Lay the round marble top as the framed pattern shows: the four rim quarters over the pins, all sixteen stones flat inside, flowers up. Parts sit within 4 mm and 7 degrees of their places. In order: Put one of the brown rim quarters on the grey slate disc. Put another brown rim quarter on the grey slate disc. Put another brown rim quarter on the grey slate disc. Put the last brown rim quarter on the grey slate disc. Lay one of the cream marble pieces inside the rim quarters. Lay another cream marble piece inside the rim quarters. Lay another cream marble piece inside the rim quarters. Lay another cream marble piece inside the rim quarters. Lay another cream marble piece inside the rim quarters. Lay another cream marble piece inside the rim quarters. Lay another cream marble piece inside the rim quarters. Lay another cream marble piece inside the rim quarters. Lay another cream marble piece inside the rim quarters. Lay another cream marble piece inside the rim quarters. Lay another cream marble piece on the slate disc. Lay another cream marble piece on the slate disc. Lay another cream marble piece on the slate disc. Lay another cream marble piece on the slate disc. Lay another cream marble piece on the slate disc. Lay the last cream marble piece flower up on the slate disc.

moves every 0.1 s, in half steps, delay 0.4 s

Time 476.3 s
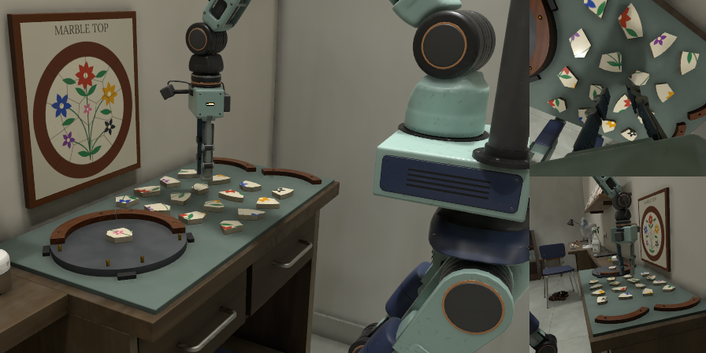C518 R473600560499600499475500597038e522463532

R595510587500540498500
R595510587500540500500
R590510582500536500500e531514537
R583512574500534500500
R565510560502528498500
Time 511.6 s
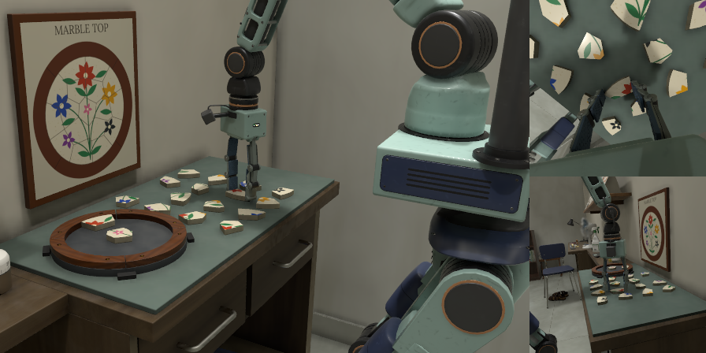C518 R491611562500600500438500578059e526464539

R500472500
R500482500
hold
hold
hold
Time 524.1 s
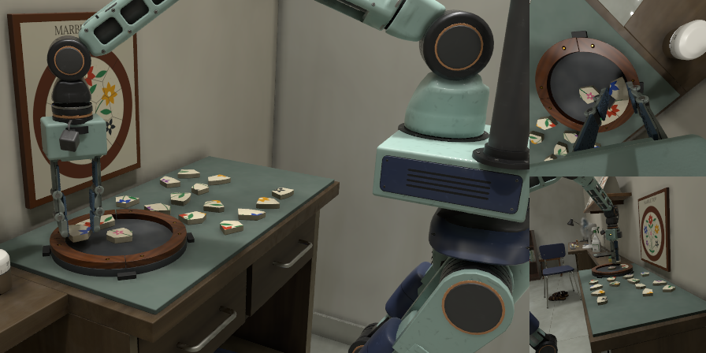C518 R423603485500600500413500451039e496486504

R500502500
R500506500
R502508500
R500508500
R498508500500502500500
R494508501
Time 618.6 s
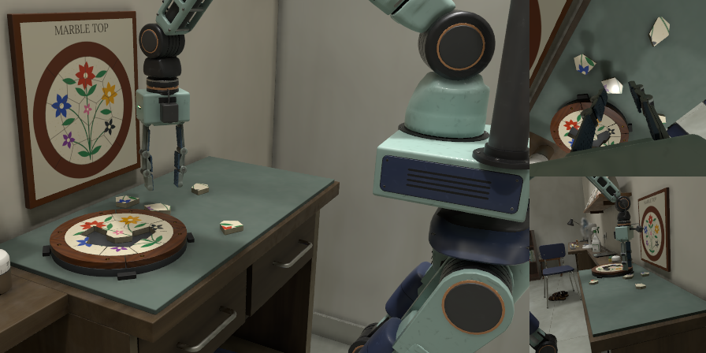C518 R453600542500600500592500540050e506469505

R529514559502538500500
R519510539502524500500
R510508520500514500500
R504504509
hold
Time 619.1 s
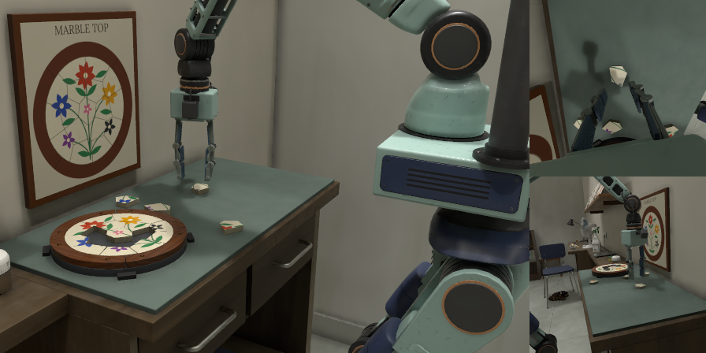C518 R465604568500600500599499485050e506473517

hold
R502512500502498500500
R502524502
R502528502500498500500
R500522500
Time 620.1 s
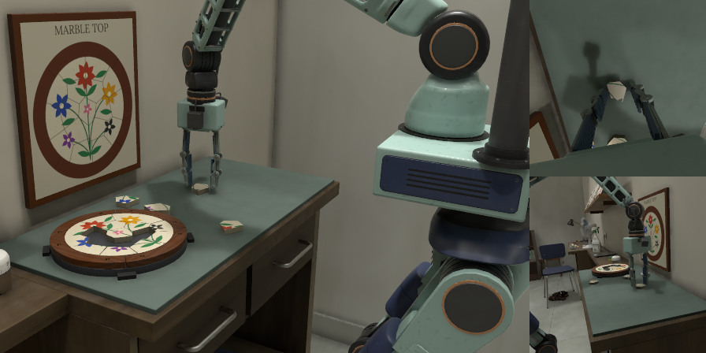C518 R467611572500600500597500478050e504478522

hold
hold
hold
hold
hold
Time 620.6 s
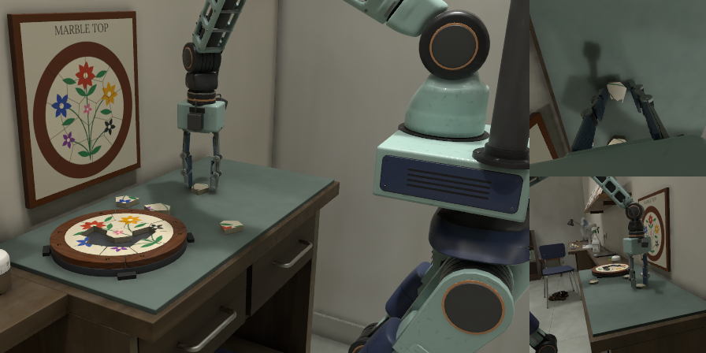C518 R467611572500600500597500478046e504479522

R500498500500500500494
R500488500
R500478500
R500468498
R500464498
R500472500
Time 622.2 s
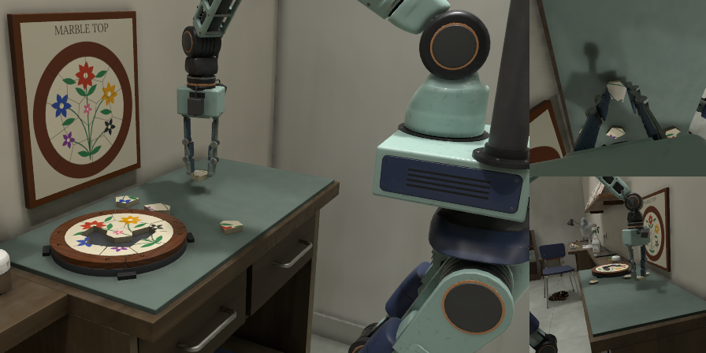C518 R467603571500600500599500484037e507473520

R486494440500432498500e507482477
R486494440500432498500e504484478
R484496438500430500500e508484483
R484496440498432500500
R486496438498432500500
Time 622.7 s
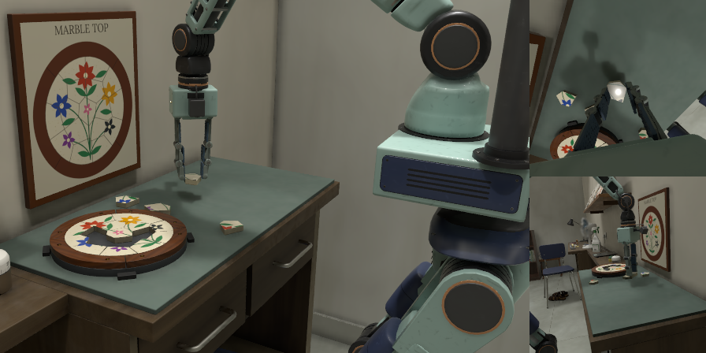C518 R464600557500600501594500535037e509468516

R486498438500432500500
R484498438500432500500
R484500440500434500500
R486502440500432500500
R486502440500432500500
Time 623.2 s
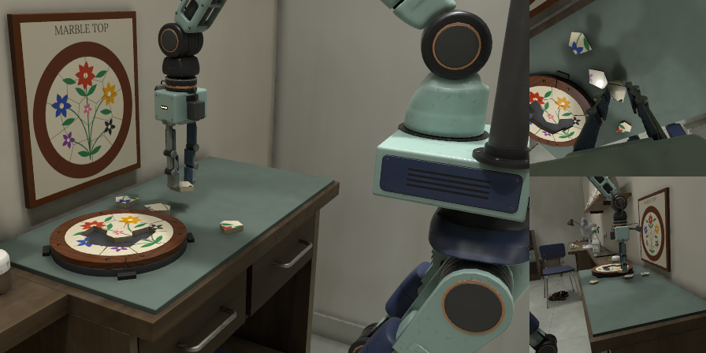C518 R460599540500600500553500585037e511464511

R486502440500432500500
R484504440500432500500
R484504440500432500500
R484506438500432500500
R486506440500434500500
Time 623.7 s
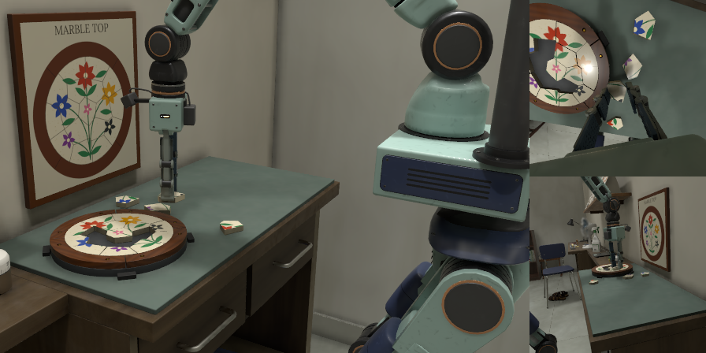C518 R456600524500600500491500600037e512463508

R486508440500434500500
R485508444500436500500
R486508448500442500500
R490506457498454500500
R493506466498464500500
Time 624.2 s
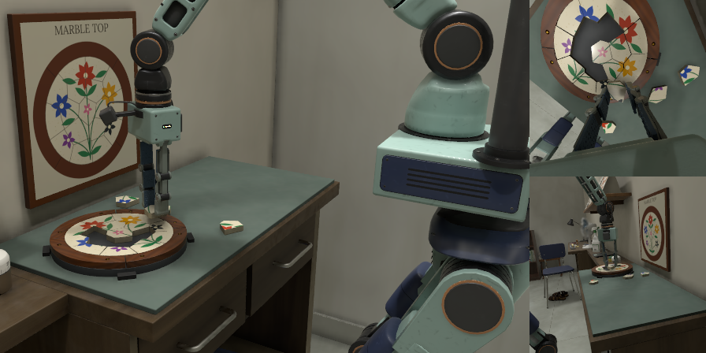C518 R452601507500600500433500574037e510464506

R494504478500476502500
R498504489500486502500
R501502496500494500500
R500500500
hold
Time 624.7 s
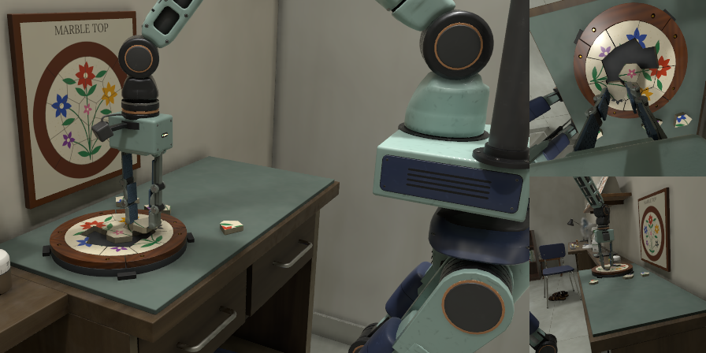C518 R449603495500600500407500537037e507467505

hold
hold
R500504500
R500506498
R500508498
R500510500
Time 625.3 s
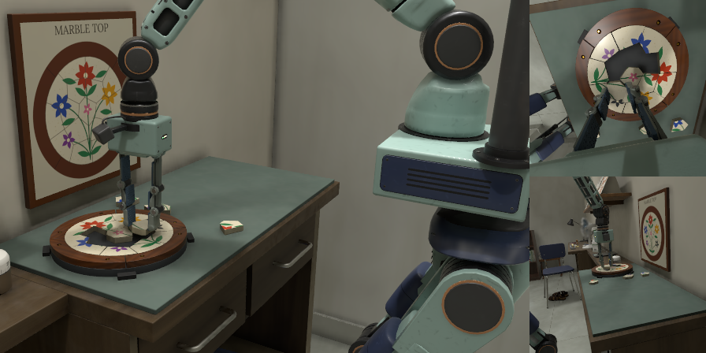C518 R449603494499600500406500533037e507467505

R500510502
R500508502
R500506500
R500502500500498500510
R500500500500498500509
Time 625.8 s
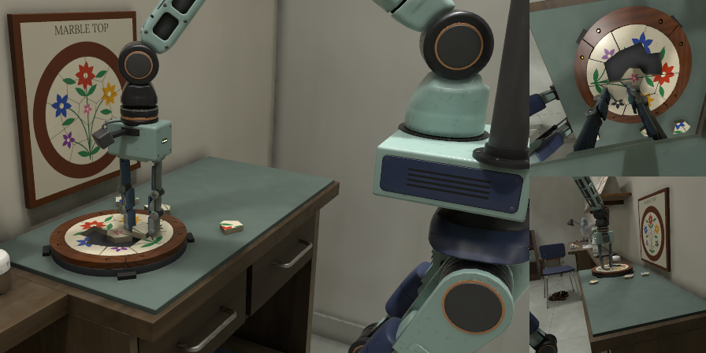C518 R449606494500600500406500533037e506468504

R500500500500500500500
hold
hold
hold
R500492500
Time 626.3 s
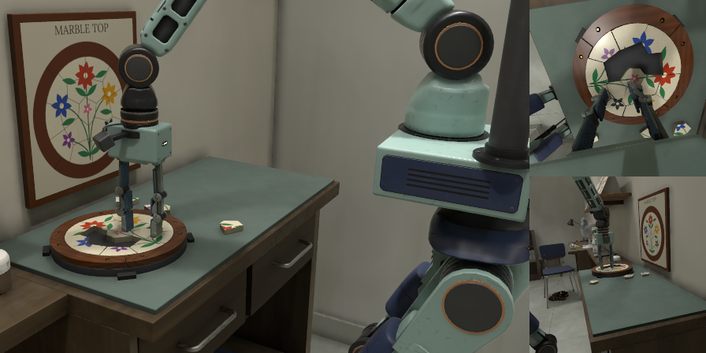C518 R449607494500600500405500532046e506469505

R500484502500502500500
R501482515500510500500
R502484529500520500509
R501484547500534500500
R499482563500544500500
R499484575500552500500
R502490582500556500500
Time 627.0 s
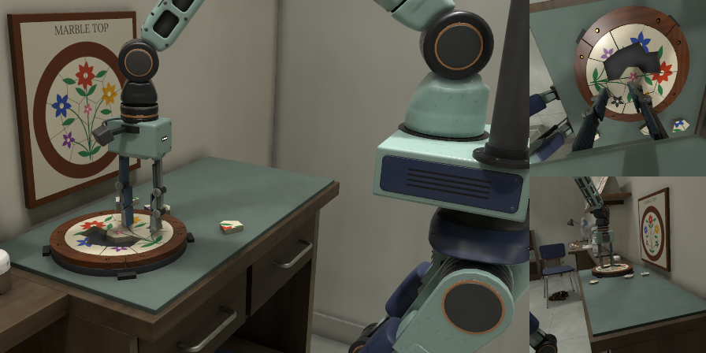C518 R449604496499600500406500535046e507468505

R502500582500558500500
R501506584500558500500
R500512578500556500500
R500516571500550500500
R500518559500542500500
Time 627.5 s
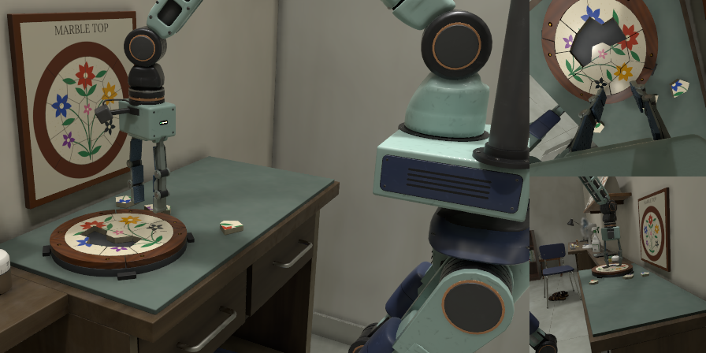C518 R449600513499600500429500571055e510466510

R501516547500532500500
R500512529500520500500
R501508516502512500500
R501504506
hold
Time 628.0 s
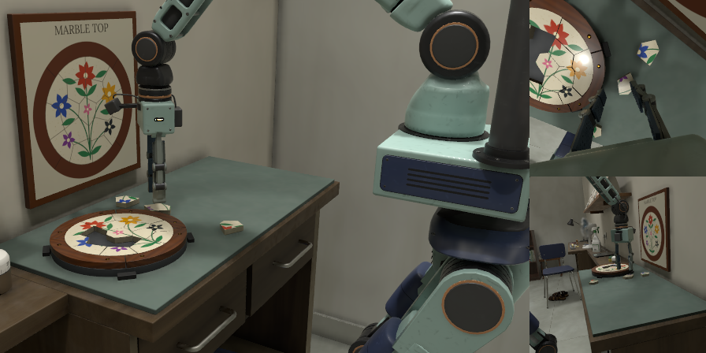C518 R449603533500600500471500596055e508470516

R500500500
hold
R500502500
R500512500
R500524500
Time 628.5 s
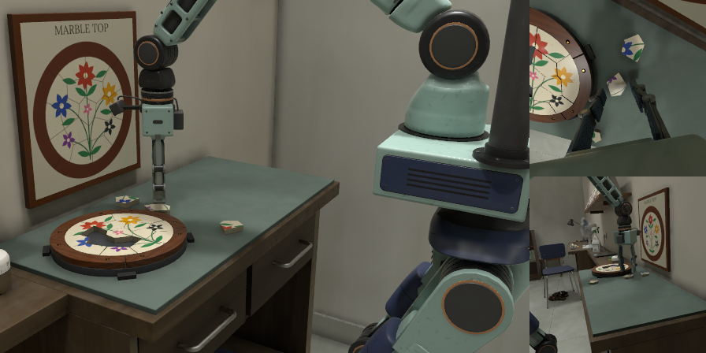C518 R449605537500600500481500598055e507472518

R500528500
R500522500
R500514500
R500508500
hold
hold
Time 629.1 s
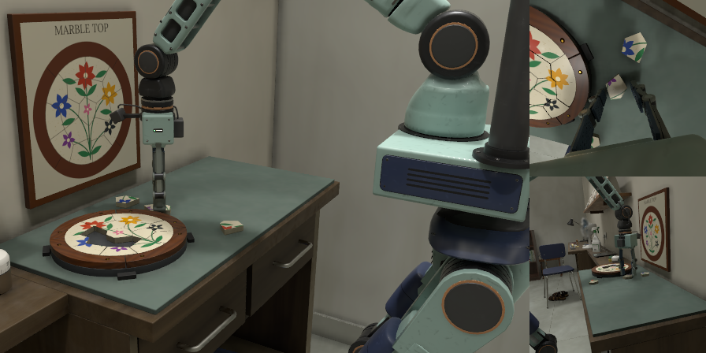C518 R449610537500600500481500598055e505475518

R500500500500500500483
hold
hold
hold
hold
hold
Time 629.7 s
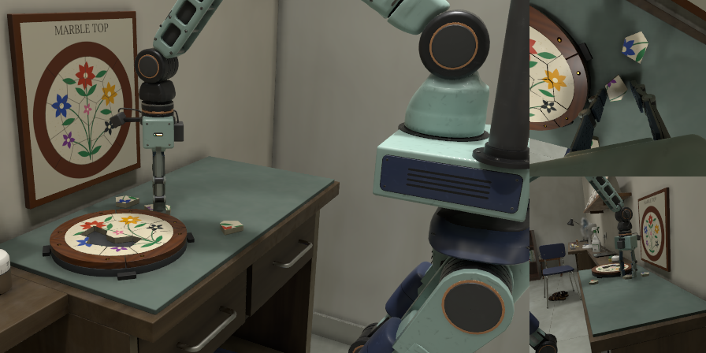C518 R449611537500600501481499598055e505475519

R500498500500500502494
R500488500
R500476498
R500466498
R500464500
R500472500
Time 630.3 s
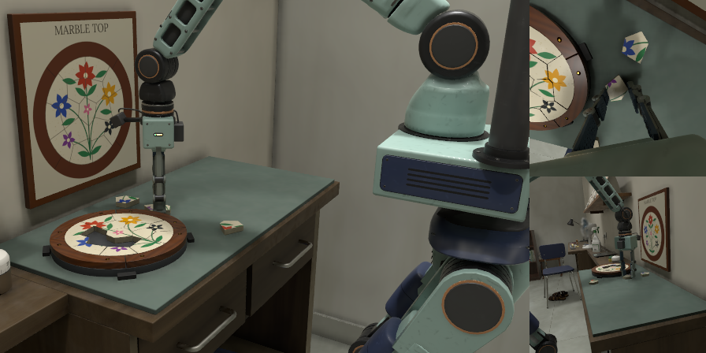C518 R449611537499600500481499598042e505475519

R500484500e502494492
hold
hold
hold
R498492479500488500500
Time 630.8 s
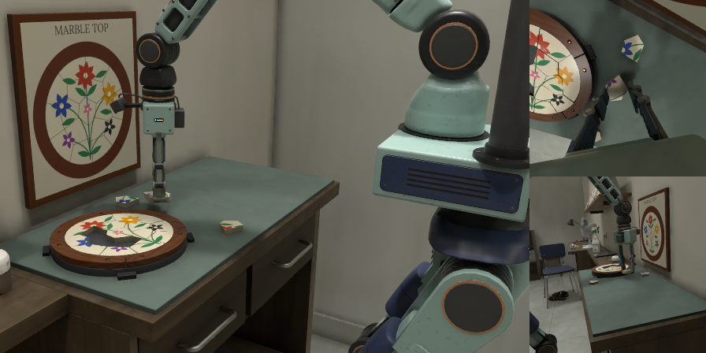C518 R449604537499600500481499598042e508470518

R495486454500474500500
R491484425500458498500
R487486403500446498500
R484492387500438500500
R485496374500432500500
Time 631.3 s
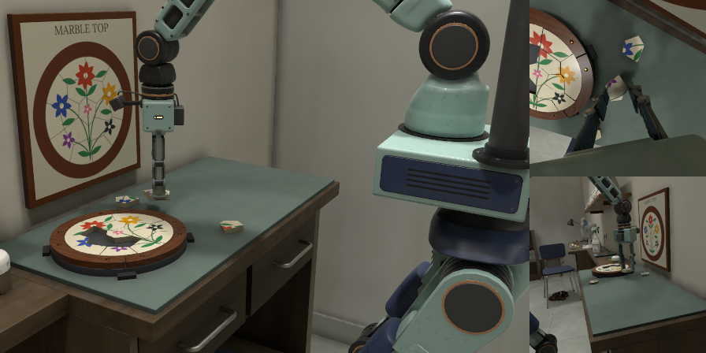C518 R449603536499600500478500598042e508469516

R486504379500434500500
R486510389500438500500
R488514410498450500500
R492514431498462500500
R495512456500474500500
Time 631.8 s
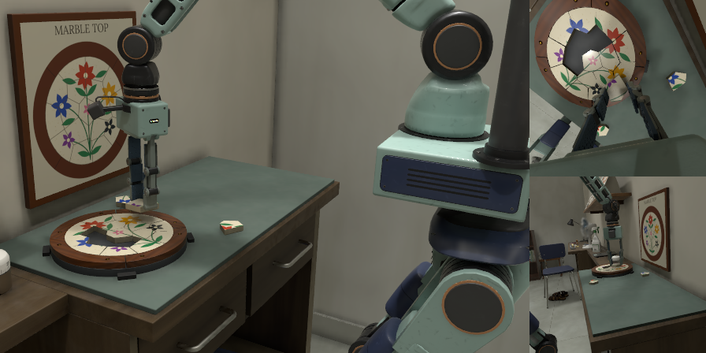C518 R446600509500600500433500574042e508467507

R497508473500486502500
R498504487498494502500
hold
hold
hold
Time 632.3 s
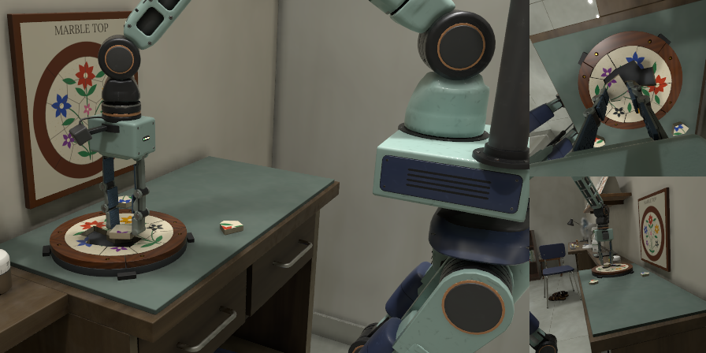C518 R443603487500600500408500539042e504470499

R500500500
R500504500
R500508502
R500510502502500500500
R500508500
R500510500
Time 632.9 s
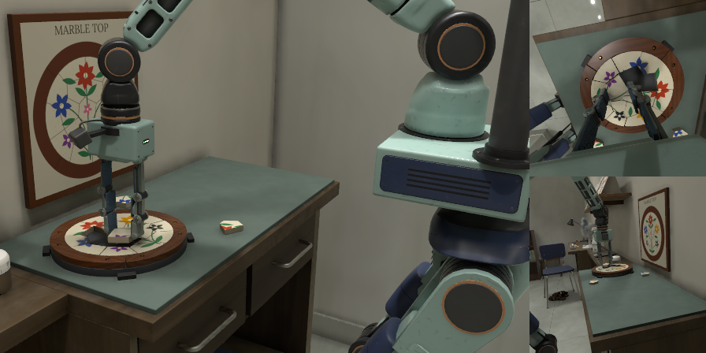C518 R443603485499600499407500537042e504471499

R500510502500498500500
hold
R500502500500500500510
R500500500500500500509
hold
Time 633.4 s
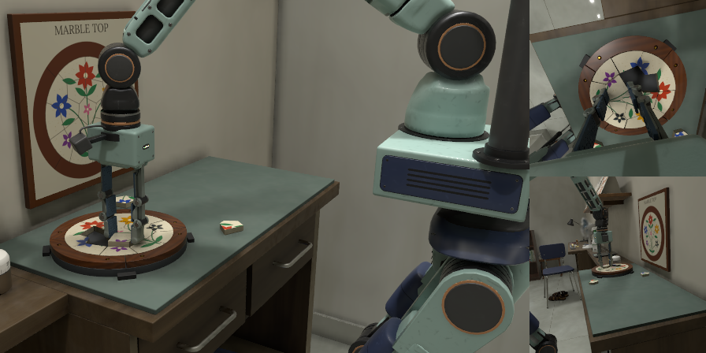C518 R443606485499600500407499537042e503472499

hold
hold
hold
R500494500
R499486504
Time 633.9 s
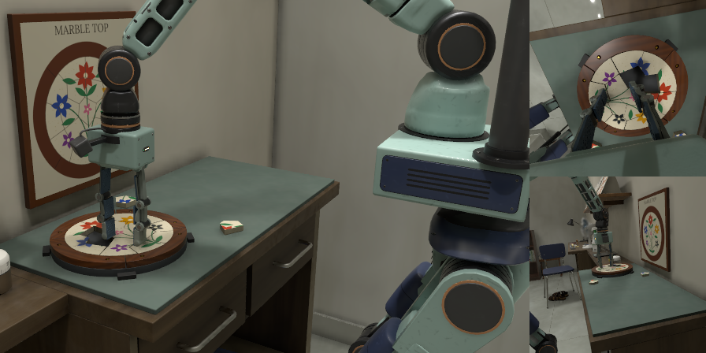C518 R443607485500600500407500536052e503473499

R498484520500494500500
R494484542500488498510
R486484569502480498500
R480482588502474500500
R478486608502470498500
R476490618502468498500
R476500620504466501500
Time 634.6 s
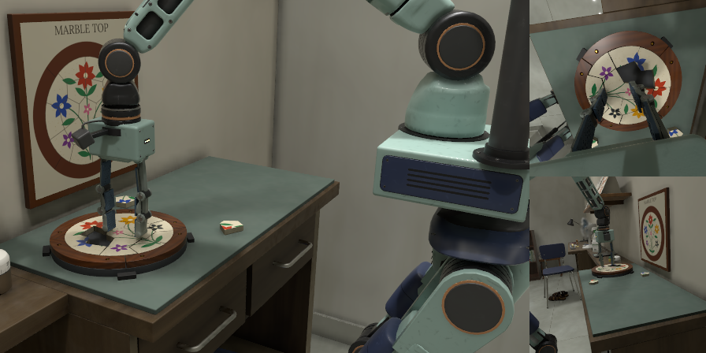C518 R442604490500600500405500532052e504471502

R476504620504464501500
R479512614504466501500
R479516604504470501500
R483518584502476500500
R487516565502482500500
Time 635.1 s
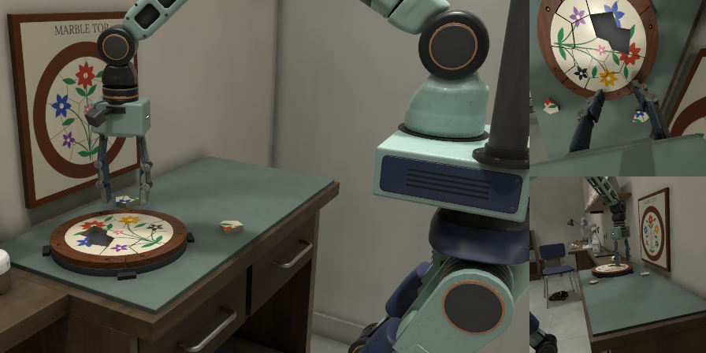C518 R436600518500600502400500504061e505475518

R492512541502488502500
R493508523502492502500
hold
R500502502
hold
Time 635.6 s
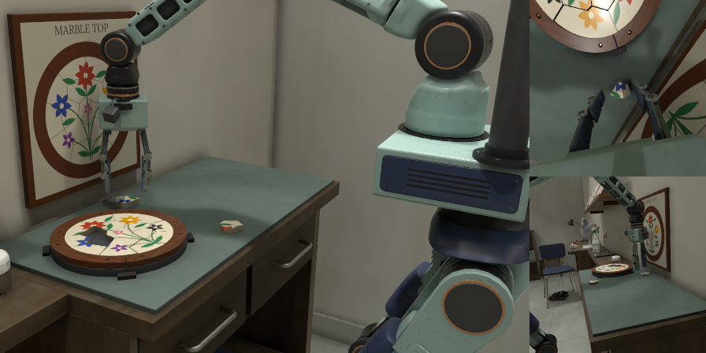C518 R431605544499600504402500478061e504486532

hold
R500512500
R500524500
R500528498
R500522498
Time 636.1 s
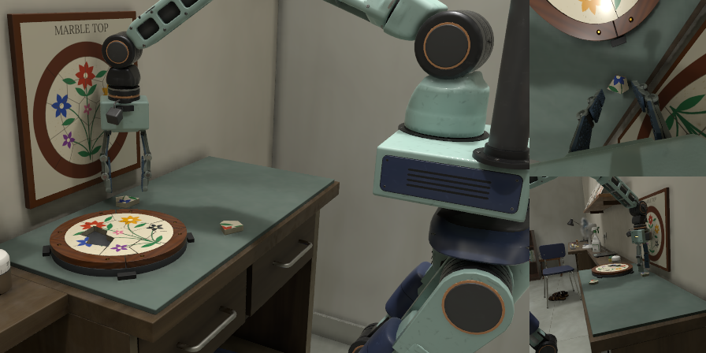C518 R430606547498600504403499474061e504488533

R500514500
R500506500
hold
hold
hold
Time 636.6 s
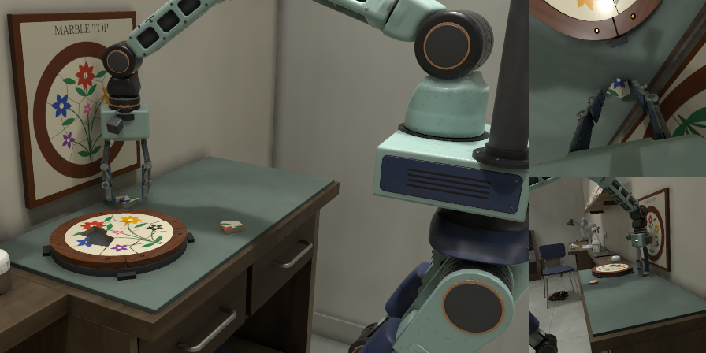C518 R430611547498600504403500475062e503491533

R500500500500500500483
hold
hold
hold
hold
hold
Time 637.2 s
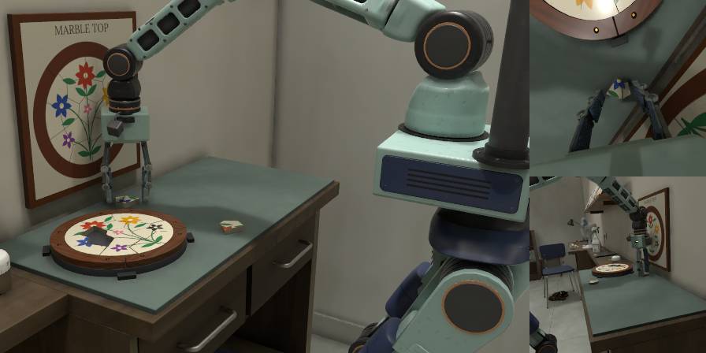C518 R430611547498600504403499475061e503491533

R500494500500500500494
R500482500
R500470500
R500464500
R502470500
R500478500
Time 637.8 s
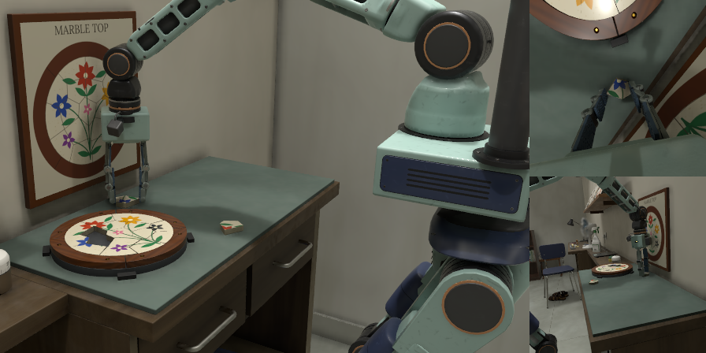C518 R430611547498600504403499475049e503491533

R500488500
hold
hold
hold
R502496480500512500500
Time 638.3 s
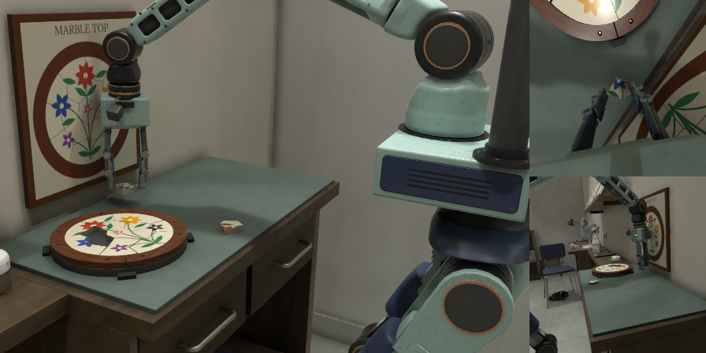C518 R430603547498600504403499474049e505486533

R503490456500524500500
R503486427502538500500
R503486407500550498500
R504488393500560498500
R504492380500568500500
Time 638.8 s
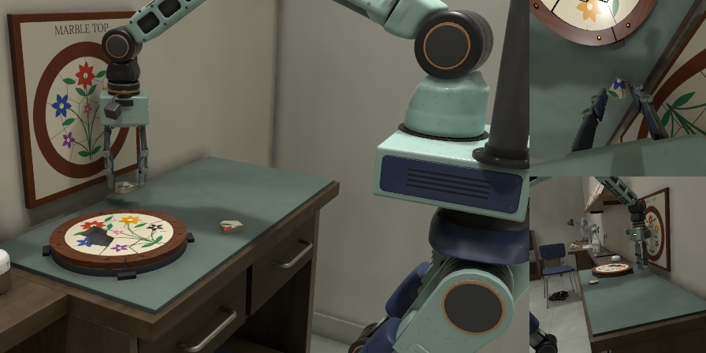C518 R430602544498600504402499481049e505486532

R505498375500570500500
R505504376498568500500
R505510385498564500500
R503512395498560500500
R503512413500548500500
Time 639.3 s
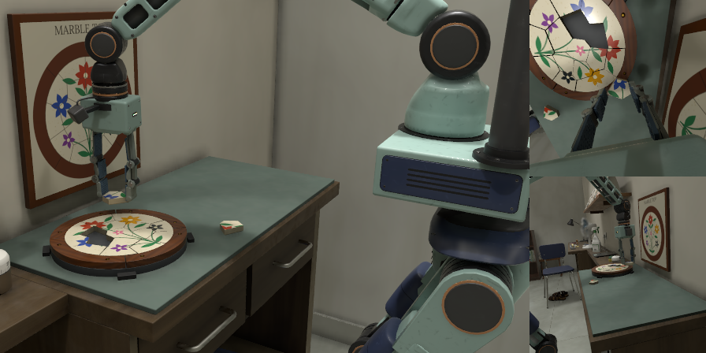C518 R431600516501600505406499533049e502478515

R503512433500538502500
R503510458498524502500
R500506478498514500500e498504479
R498502489e499502485
R499500496e499500496
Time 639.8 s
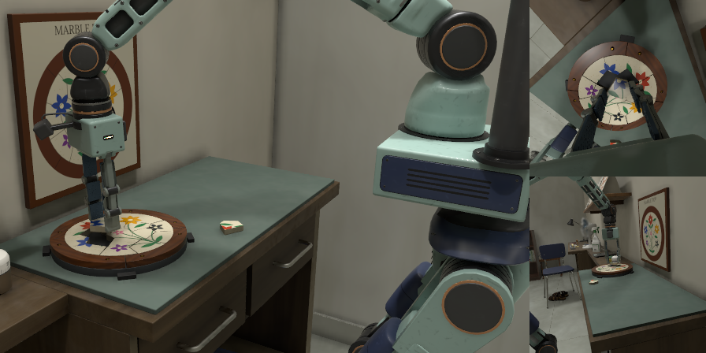C518 R433602489504600504436500576049e499478496

Re500500500
hold
R500500500
R500504500
R500508502
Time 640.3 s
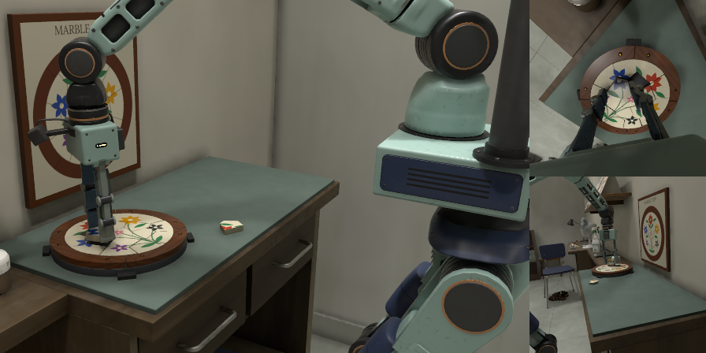C518 R433603484504600503443500582049e499479491

R500510502
R500510500
R500510498
R500508498
R502504500
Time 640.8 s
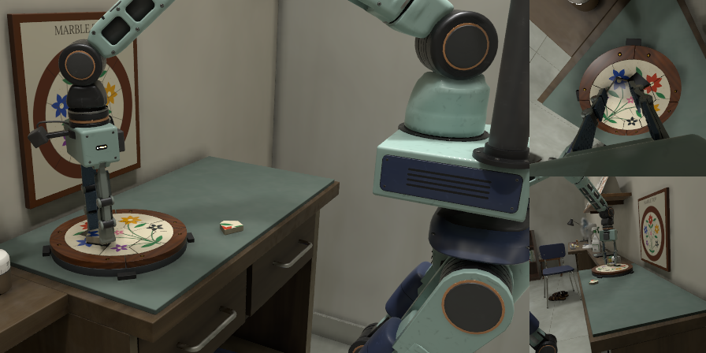C518 R433605484504600503443500582049e498479491

R502502500500500500510
R500500500500500500509
hold
hold
hold
